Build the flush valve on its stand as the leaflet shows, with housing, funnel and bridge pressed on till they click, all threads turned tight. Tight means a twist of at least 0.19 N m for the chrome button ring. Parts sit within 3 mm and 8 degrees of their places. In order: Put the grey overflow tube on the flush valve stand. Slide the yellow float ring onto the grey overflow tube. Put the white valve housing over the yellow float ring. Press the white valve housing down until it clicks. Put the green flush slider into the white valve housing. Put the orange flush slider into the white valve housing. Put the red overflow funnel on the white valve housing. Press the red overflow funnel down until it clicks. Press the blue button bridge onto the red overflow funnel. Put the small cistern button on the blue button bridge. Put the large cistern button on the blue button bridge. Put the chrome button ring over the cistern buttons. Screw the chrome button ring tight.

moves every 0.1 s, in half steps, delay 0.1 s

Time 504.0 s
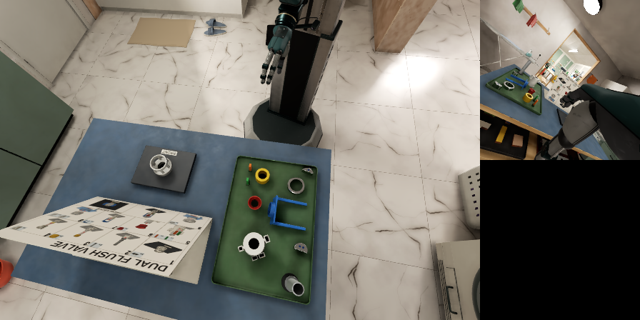C566 R517640388482588457458453422096t515488623i521606624m504606625e507544379

hold
B500500503
B500500512
B500500525
B500500538
B500500549
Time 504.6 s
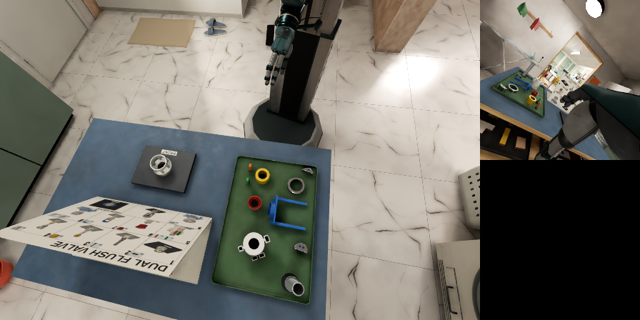C566 R522640386485588456463454419096t515488623i521606624m504606625e514544376

B500500558
B500500566
R503500499 B500500572
B500500575
B500500577
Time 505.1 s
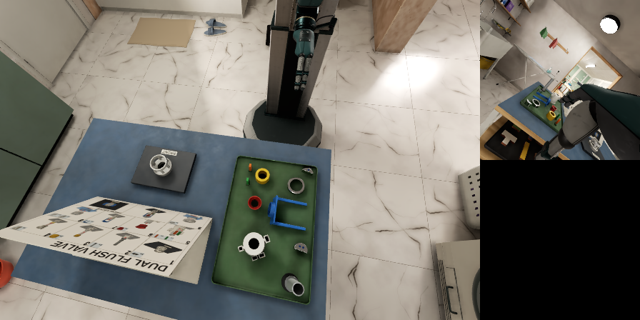C566 R544640382497588453485454413096t515488623i521606624m504606625e538544369

R500500500500500500500 B500500577
B500500574
B500500569
B500500562
B500500554
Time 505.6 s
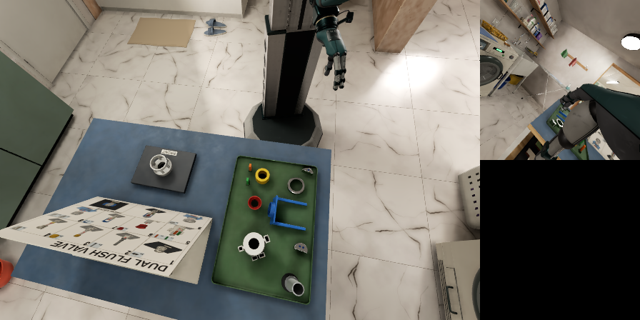C566 R567640383510588454509454412096t515488623i521606624m504606625e565544369

B500500544
R497500501 B500500533
B500500520
B501500509
R498500499500500500500 B509500509
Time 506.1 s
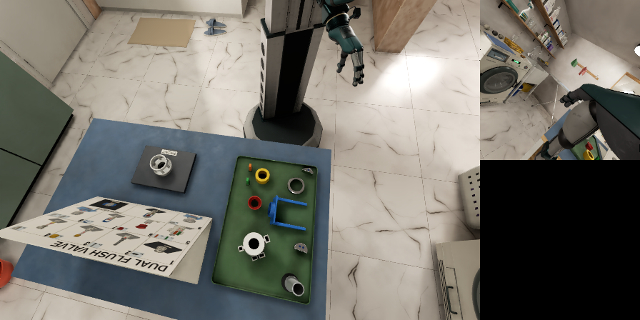C566 R576640385514588456518453413096t515488623i521606624m504606625e575544371

B523500519
B538501532
R505502493 B549502542
B554502546
B552502543
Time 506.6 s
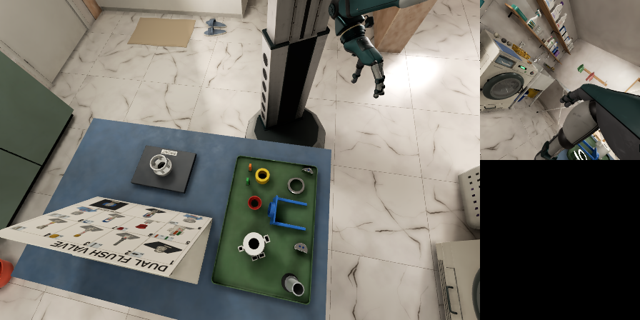C566 R592640368520588458528454416096t515488623i521606624m504606625e592544355

B544502538
B532501528
B517500513
R496498502
hold
